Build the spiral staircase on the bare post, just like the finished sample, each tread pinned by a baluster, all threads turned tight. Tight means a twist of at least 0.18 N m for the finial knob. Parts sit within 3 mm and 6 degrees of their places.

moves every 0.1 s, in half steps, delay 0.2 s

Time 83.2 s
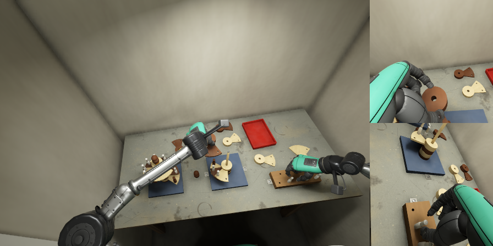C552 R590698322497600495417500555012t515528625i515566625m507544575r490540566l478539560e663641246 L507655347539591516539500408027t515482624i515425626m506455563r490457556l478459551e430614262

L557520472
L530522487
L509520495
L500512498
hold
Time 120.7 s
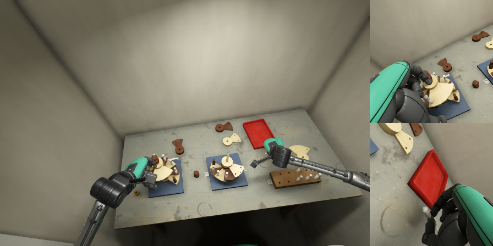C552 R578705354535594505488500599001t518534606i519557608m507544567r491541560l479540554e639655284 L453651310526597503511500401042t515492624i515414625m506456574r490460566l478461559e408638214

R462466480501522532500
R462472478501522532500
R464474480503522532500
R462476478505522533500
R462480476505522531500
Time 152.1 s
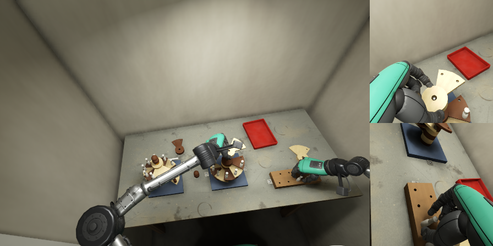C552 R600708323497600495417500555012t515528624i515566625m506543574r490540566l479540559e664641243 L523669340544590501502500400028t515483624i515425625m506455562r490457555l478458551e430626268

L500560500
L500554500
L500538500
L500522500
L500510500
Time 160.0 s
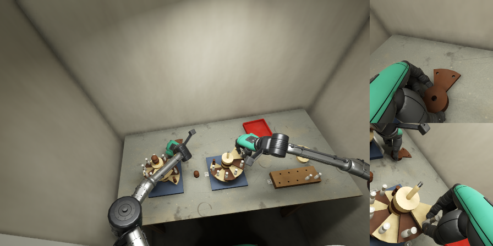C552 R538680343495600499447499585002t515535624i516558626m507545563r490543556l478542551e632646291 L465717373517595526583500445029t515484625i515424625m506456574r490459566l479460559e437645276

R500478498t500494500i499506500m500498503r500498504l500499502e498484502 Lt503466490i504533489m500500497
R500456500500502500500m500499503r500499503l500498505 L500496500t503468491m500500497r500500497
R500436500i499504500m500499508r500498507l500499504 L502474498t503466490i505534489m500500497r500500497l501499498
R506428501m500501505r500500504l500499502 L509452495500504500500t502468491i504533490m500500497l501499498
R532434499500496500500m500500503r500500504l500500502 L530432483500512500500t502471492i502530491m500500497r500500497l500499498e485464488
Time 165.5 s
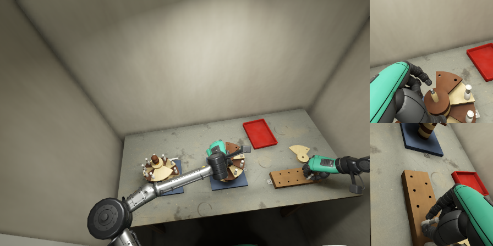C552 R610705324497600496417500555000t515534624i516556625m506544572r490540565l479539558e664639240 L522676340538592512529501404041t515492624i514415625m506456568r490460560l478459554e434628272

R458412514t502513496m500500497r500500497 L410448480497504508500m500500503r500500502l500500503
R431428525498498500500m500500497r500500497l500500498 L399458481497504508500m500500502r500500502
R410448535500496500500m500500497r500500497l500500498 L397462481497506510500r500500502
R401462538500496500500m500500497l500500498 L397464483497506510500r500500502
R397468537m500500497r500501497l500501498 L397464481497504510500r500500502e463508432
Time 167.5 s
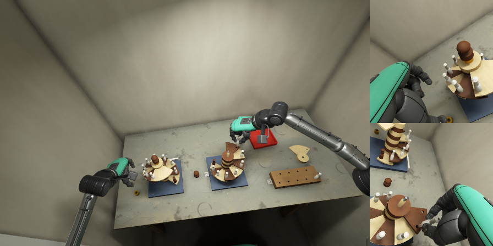C552 R534667351499600495412501548000t515535624i516555625m506545563r490542556l478542551e623643297 L423672319509600501513500401042t516492624i515415625m506456574r490460566l478461559e408640213

Re502492500 L463600492e502516484
L478602496500502502500
L490592499
L498582498
L502560500
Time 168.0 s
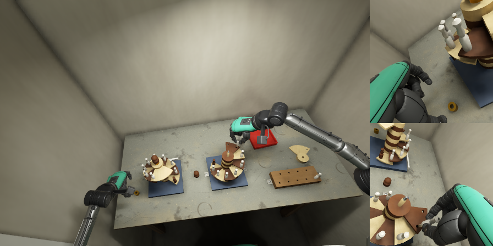C552 R534667351499600495412501548000t515535624i516555625m506545563r490542556l478542551e623642297 L413698317506600500511499401042t516492624i515415625m506456574r490460566l478461559e409643208

L500540500
L500522500
L500510500
L502504500
hold
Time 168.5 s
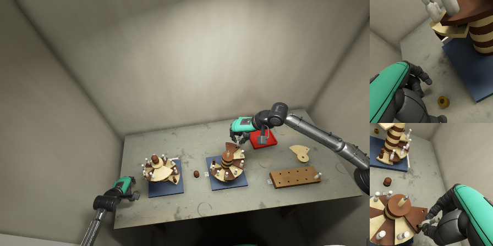C552 R534667351499600495412501548000t515535624i516555625m506545563r490542556l478542551e623642297 L413710317506600500511500401042t516492624i515415625m506456574r490460566l478461559e409643210

hold
hold
R498508500502498498500
R496516500504498496500
R496520498
R498518500
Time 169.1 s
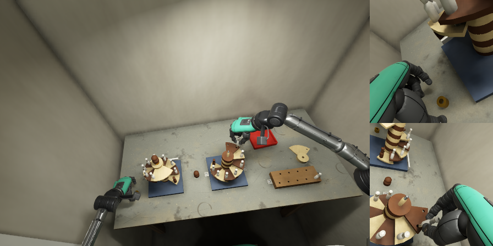C552 R534669351500600496412501547000t515535624i516555625m506545563r490542556l478542551e623642297 L413710317506600500511500401042t516492624i515415625m506456574r490460566l478461559e409643210

R500516500
R500516500
R500516498
R500516498
R500512500
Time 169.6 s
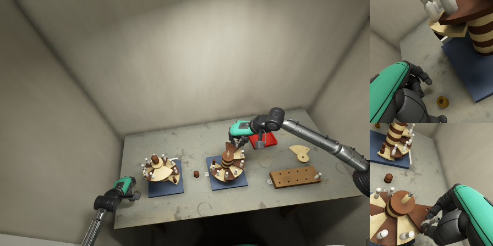C552 R534673351500600497412502547000t515535624i516555625m506545563r490542556l478542551e623644297 L413710317506600500511500401042t516492624i515415625m506456574r490460566l478461559e409643210

R500508500
R500504500t502514495r500501500
hold
hold
R500500500500502500500t502510497i502490497
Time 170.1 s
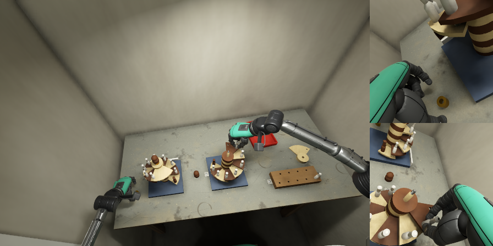C552 R533676351500600497412502547000t515535624i516555625m506545563r490542556l478542551e624645296 L413710317506600500511500401042t516492624i515415625m506456574r490460566l478461559e409643210

Rt501503499i501497499
R500500500500502500500t500499500i500500499
Rt500498500i500501499
Rt500498500i500501500
R500494500t500498500i500502500
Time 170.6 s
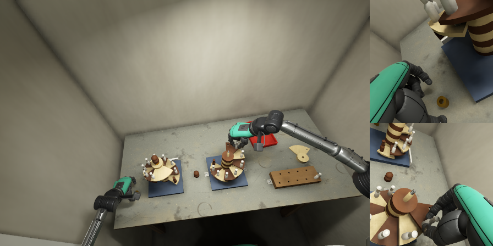C552 R533676351500600497413502549002t515534624i516557625m506545563r490543556l478542551e624645296 L413710317506600500511500401042t516492624i515415625m506456574r490460566l478461559e409643210

R500474500t500495500i499507500m500500502r500499501l500499501
R500450500500498500500t500489500i499513500r500500503
R502430500t500484500i499517500m500500505r500499504l501498505
R510424501t500481500i499518500m500497506r500497505l501499504
R542452502496500504500t500484500i500516500m500498508r500498506l501499506e521480488
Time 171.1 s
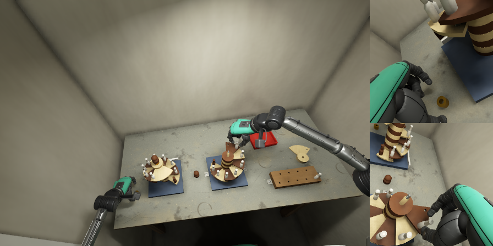C552 R534669351500600497412501548015t515526624i516567625m506545564r490542558l478541552e623643297 L413710317506600500511500401042t516492624i515415625m506456574r490460566l478461559e409643210

R578492502491502505500t500491500i500510500m500500506l500499504
R598528503487504507500m500501504r500501503l500499504
R600552503487504507500r500500502l500500502
R598562502487502507500m500500501 L500500500
R598562502487502507500
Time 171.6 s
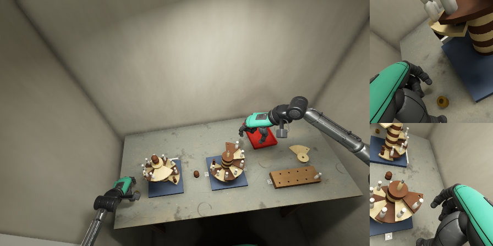C552 R547663351497600492413501549041t515508624i515585625m506543573r490540564l478539558e631642292 L413710317506600500511500401042t516492624i515415625m506456574r490460566l478461559e409643211

R598562502487504507500
R598560502489504507500e540514460
R598562502489502507500
R598562502489502507500
R596562502487502507500
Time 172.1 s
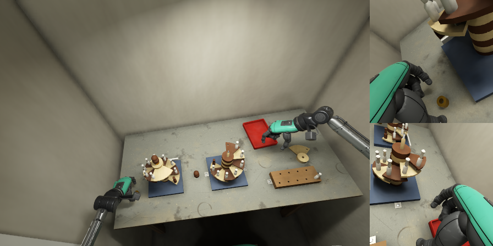C552 R576681352489597481414500552041t515508624i515585625m506543574r490540566l479539559e644649281 L413711317506600500511500401042t516492624i515415625m506456574r490460566l478461559e409643210

R596560502487504507500
R599562501489504507500
R598562502489502507500
R590558502489502507500
R578552502489502505500e489510509
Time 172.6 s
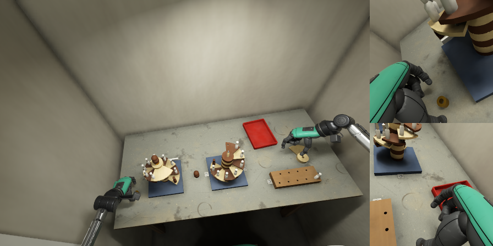C552 R601697352481594471416500554041t515508624i515585625m506543574r490540566l479539559e649653274 L413710317506600500511500401042t516492624i515415625m506456574r490460566l478461559e409643210

R560538500494502503500e491506511
R540524500496500502500e491504509
R520514500498500502500
R510506501
hold
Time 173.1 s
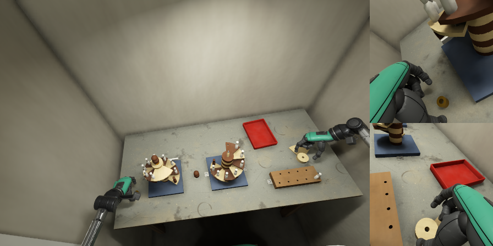C552 R617707353477591465416500555041t515508624i515585625m506543574r490540566l479539559e647656276 L413710317505600500511500401042t516492624i515415625m506456574r490460566l478461559e409643210

hold
hold
R498518500
R498536502
R498540502
R498528502
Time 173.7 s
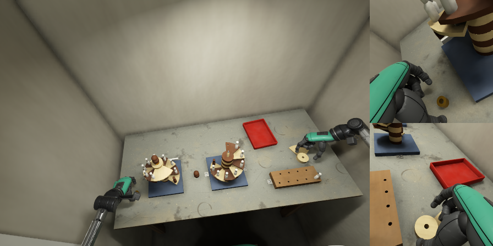C552 R618709353477591465416499555041t515508624i515585625m506543574r490540566l479539559e646657277 L413710317506600500511500401042t516492624i515415625m506456574r490460566l478461559e409643210

R500518500
R500510500
hold
hold
hold
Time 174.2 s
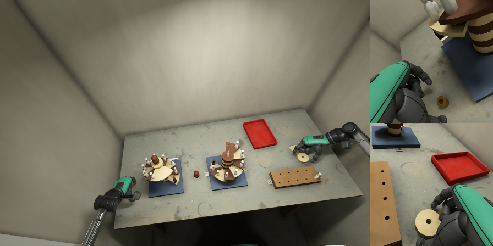C552 R618716353477591465416500555041t515508624i515585625m506543574r490540566l479539559e644660278 L413710317506600500511500401042t516492624i515415625m506456574r490460566l478461559e409643210

Rt500506500i500494500
Rt500512500i500488500
Rt500508500i500491500
Rt500509500i500492500m500500499l500500499
Rt501520496i502482496m500500497r500500497l500500498
Rt503532491i504470491l501500497
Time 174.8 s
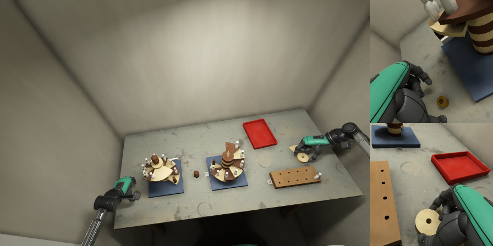C552 R618716353477591465416500555029t515516624i515577625m506543574r490540566l479539559e644660278 L413710317506600500511500401042t516492624i515415625m506456574r490460566l478461559e409643210

R498488500t503534490i504467489m500500497r500500497
R496466500t503535489i504465488m500500497r500500497l501501498
R480446502500498500500t503533490i504467489m500500497r500500497l501500498
R453434503498492500500t503530491i505470491m500500497l500500498
R429432504498488500500t502526493i505474493m500500497r500500497l500500498
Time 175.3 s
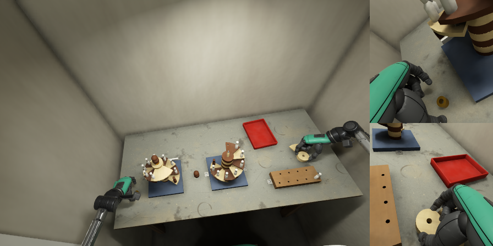C552 R617712353477591465416500555026t515519624i514575625m506543569r490540562l479540556e645659277 L413710317505600500511500401042t516492624i515415625m506456574r490460566l478461559e409643210

R415434507500486500500t501523495i504477495m500500497l500500498e486480521
R411438507500486500500t501520496i503480496m500500497r500501497l500501498e481480526
R409440506500486500500t501519496i502481496l500501498
R409440506500486500500t501518496i502482496m500501498
R409438506500484502500r499501499l500501499
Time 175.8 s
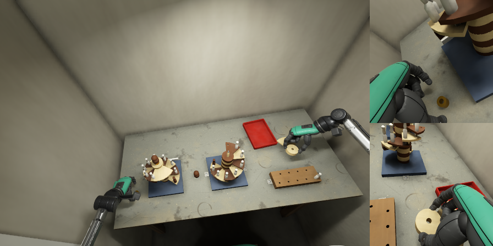C552 R598695354481591462411500545027t515518624i515576625m507544565r491540558l479540553e643654281 L413711317506600500511500401042t516492624i515415625m506456574r490460566l478461559e409643210

R411438507500484502500t501521496i502478495l500501499
R411438507500486500500t502523495i503476494m500501499r499501499
R409440504500486500500t502524495i503475494r500502499e448474539
R409442502500486502500e446470536
R408442498500486502500
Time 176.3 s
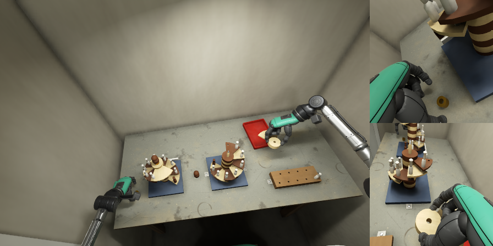C552 R576680356486591460406500534027t515518624i515576625m506545563r490541556l478542551e632650291 L413710317505600500511500401042t516492624i515415625m506456574r490460566l478461559e409643210

R406446494500484500500
R405448488500484500500
R404454480500484500500i502477494
R405460470500484500500
R406470458500484500500e455484511
